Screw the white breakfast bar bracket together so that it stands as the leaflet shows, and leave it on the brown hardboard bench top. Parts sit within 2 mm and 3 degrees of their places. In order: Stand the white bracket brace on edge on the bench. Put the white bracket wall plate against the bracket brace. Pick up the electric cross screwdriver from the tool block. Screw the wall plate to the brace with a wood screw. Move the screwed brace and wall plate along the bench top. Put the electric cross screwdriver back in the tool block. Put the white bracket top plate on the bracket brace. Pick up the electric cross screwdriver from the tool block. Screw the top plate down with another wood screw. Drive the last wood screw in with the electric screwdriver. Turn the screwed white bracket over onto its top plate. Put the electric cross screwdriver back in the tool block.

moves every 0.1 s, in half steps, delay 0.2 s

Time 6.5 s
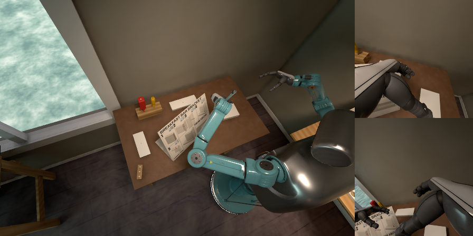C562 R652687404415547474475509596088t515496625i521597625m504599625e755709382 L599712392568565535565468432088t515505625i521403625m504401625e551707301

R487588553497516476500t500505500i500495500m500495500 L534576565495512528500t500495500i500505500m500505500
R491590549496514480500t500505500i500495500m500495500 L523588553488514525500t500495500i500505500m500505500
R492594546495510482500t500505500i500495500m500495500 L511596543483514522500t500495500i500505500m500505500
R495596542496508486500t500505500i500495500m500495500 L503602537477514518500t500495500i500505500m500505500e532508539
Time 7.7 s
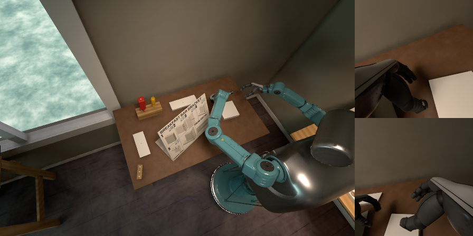C562 R651749428424559473485524596053t515512624i521579625m504581625e751725375 L605770416540590486554464424053t516488624i521421625m504419625e580716332

R512598514494492513500t500504500i500495500m500495500 L499510502499502502500t500496500i500505500m500505500
R511578512495494509500t500504500i500495500m500495500 Lt500496500i500505500m500505500
R508554509498496506500t500504500i500495500m500495500 Lt500496500i500505500m500505500
R503528505t500504500i500495500m500495500 Lt500496500i500505500m500505500
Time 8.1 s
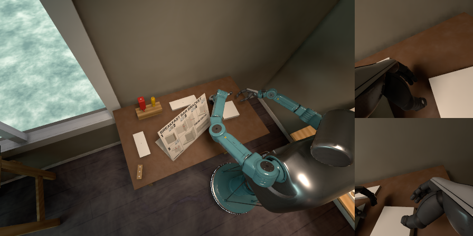C562 R654769431421551466477527593042t515516624i521573625m504575625e748731372 L605774416538591483553463424043t516484624i521427625m504425625e583716334

R501510503500498500500t500504500i500495500m500495500 Lt500496500i500505500m500505500
Rt500504500i500495500m500495500 Lt500495500i500505500m500505500
R500500500500500500500t500505500i500495500m500495500 Lt500495500i500505500m500505500
Rt500505500i500495500m500495500 Lt500495500i500505500m500505500
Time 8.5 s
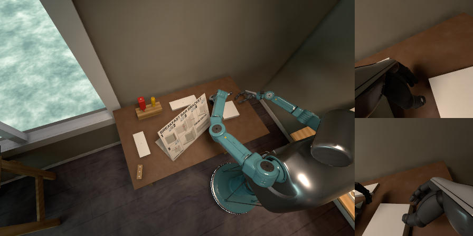C562 R654772431421550464475527593033t515520624i521567625m504569625e746733371 L605774416538591483553463424033t516480624i521433625m504431625e583716334

Rt500505500i500495500m500495500 Lt499495500i500505500m500505500
Rt500505500i500495500m500495500 Lt499495500i500505500m500505500
Rt500505500i500495500m500495500 Lt500495500i500505500m500505500
Rt500505500i500495500m500495500 Lt500495500i500505500m500505500
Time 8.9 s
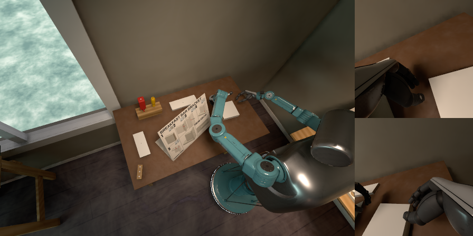C562 R654773431421550464475527593021t516526624i521561625m504563625e746733371 L605774416538591483553463424021t515474625i521439625m504437625e583716334

Rt499505500i500494500m500495500 Lt500495500i500506500m500505500
Rt499505500i500494500m500495500 Lt500495500i500506500m500505500
Rt500505500i500495500m500495500 Lt500495500i500505500m500505500
Rt500505500m500495500 Lt500495500m500505500
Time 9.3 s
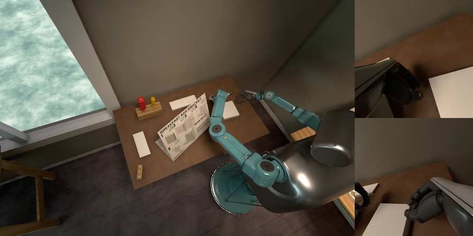C562 R654773431421550464475527593008t515533625i521554626m504556626e746733371 L605774416538591483553463424008t515467625i521446626m504444626e583716334

Rt500505500m500496500 Lt500495500m500504500
R498514499t500505500 L504514501t500494500
R494536498t500506500 L508536502t500494500
R492552498t500505498i500496498m500498499 L513552504t500495498i500504498m500502499
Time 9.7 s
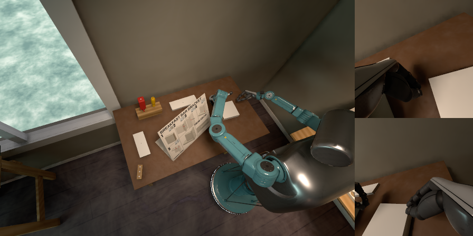C562 R654773431421550464475527593000t515538625i521551626m504551626e746733371 L605774417538591483553463424000t515462625i521449626m504449626e583716334

R490558497t502518493i499488495m500494497 L515558505t502483493i499512495m500506497
R489548494t502520491i499486493m500493496 L518546504t502480491i499514493m500507496
R485528493t502513495i499491496m500496498 L518526504t502487495i499509496m500504498
R485510495t501503499i499497499m501500500 L517510505t501497499i499503499m500499500
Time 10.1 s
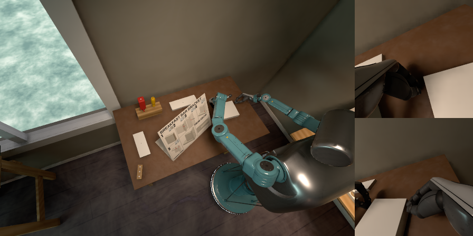C562 R652784431421550464475528593000t515543623i522550625m504548624e739736369 L608785417538591482553463424000t515457623i522450625m504452624e589720336

R487502496t501500500i498500500m500501501 L515504505t500500499i498501500
R487500496t500501499 L511500504t500499499
Rt500502499
hold
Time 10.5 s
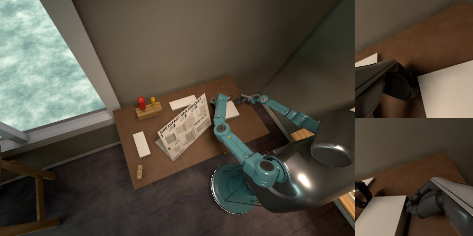C562 R651786430421550465476527593000t514540624i522549625m504549625e737737369 L610787418537591483554464424000t514459624i521450625m504451624e592720336

Ri500501500 Lt501497499i501501499
Rt501503499
R489498494 L510500503
R489494494 L510494503t500498499
R489490494 L510488503i500501500
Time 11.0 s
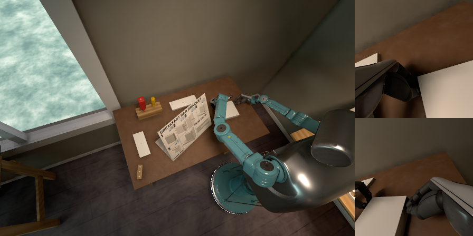C562 R651786430421550465476527593000t514540624i521549624m504549625e737737369 L610787418537591483554464424000t515459623i522450625m504451624e592720336

R489482494 L510482503
R491478495 L511476504t500498500e493486502
R492474493 L512472502
R492472491t500502499 L510470501i500504499
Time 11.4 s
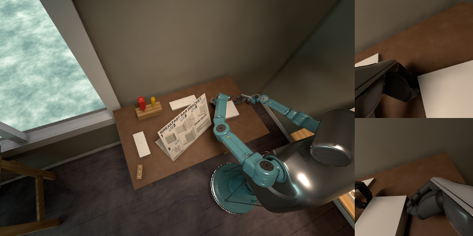C562 R650783430421550465476527593000t514540624i521549624m504549625e739736370 L610785418537591483554464424000t515459623i522448626m504451624e590719336

R492470491 L511470499
R493468489 L511466497
R494466487 L513464494t500498499i499505498
R495464484t501502499 L513462492
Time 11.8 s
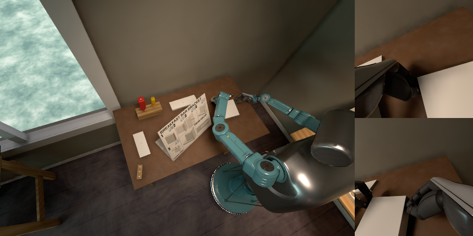C562 R651778430421550465476527593000t514540623i521549624m504549625e743734370 L610780417537591483554464424000t515458623i522447626m504450624e587717336

R495464482501498503500e522500497 L514462488504500499500t500498500
R498466480505498504500e523502493 L515464486508500501500
R498472479513498506500i501501501 L515472486514502502500
R498478480518500508500 L515478486518502504500
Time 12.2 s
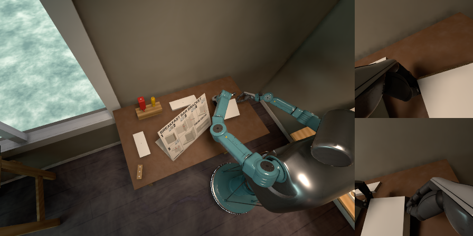C562 R651772428421550465476527593000t514539623i521549624m504549625e746733371 L611774415537592484554465424000t515458623i521447626m504450624e584716334

R496482480520500509500 L513482485522502505500m500501500
R496482480523498507500 L513482485522502505500t500497499
R496484480523498507500 L513484485522502505500
R498486479522498509500 L515484486523502505500
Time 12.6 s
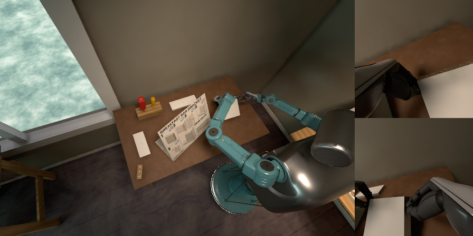C562 R652768424419551472475512596000t514539623i522548625m504549625e753735367 L612769412532595497556478420000t515458624i521447626m504450625e576719327

R498486479522498509500 L516486484523502505500
R497486478520500509500 L516486484522502505500e479508474
R497486478520500509500 L514486481522502505500e481506475
R499488477520498509500 L514488481522502505500
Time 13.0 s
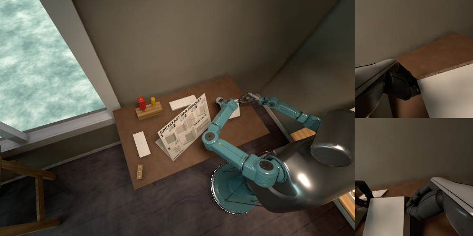C562 R653765422417552479474497597000t514539623i522548625m504549625e756737364 L612766410528595510556492418000t515458624i521447626m504450625e572721323

R499490477522498509500 L516488482522502505500
R498490479522498509500 L516490482522502505500
R497490478520498509500 L516490482522502505500
R498492479521500507500 L514492481522504505500
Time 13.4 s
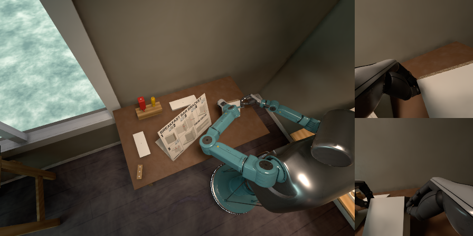C562 R654763418414550488475479595000t514539623i522548625m504549625e760740358 L614764406523594526556509418000t515458624i521447626m504450625e568724316

R499494477521500507500 L516492482522504505500
R499492477520498509500 L515494480523502505500
R499492470526498510500 L517494474527502507500
R503494465532500512500 L519496468533502508500
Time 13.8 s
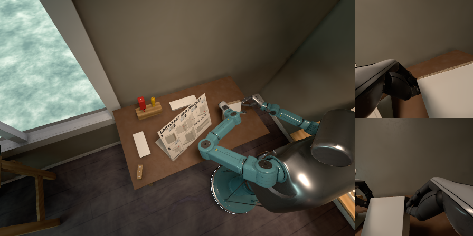C562 R655762415412548495476466591000t514539623i522548624m504549625e762742354 L614763403520590538555522420000t515458624i521447626m504450625e567726312

R503496463534500513500 L519498466535502509500e501526463
R503498465532498510500 L519500468531502508500
R501500469529498509500 L517502474527502508500
R500502473524498510500 L516502476525502508500
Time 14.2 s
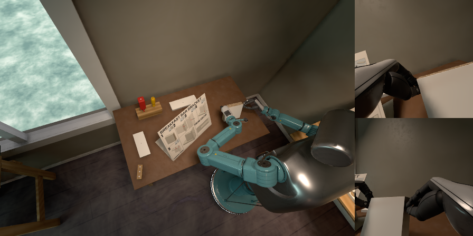C562 R657761409409541505480446582000t514539623i522547624m504549625e764745349 L616761398514581557553543427000t515458624i521447626m504450625e567732305

R497502476520498509500t500502499 L516504478521502507500t502482492i499517493m501506497
R497502478517498505500i501503500 L514504481518504504500t505467482i498526486m501511493
R495502482513500504500i501504501 L515504486514504502500t506462476i496530483m501514492
R494502487510500503500 L518504491508504501500t506466478
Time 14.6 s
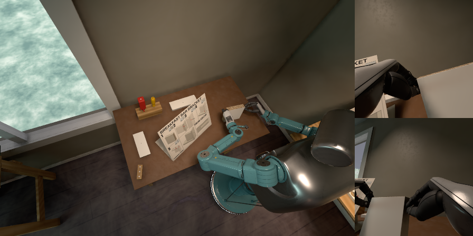C562 R658761404407534512483430569000t513538623i521546624m504549625e765745346 L617761393508569572550560437000t515455623i524449626m505451625e568737297

R492502493 Lm501513493
L511504499
Lt506472483i497525486m501511494
Lt506475485i497524487m501510494
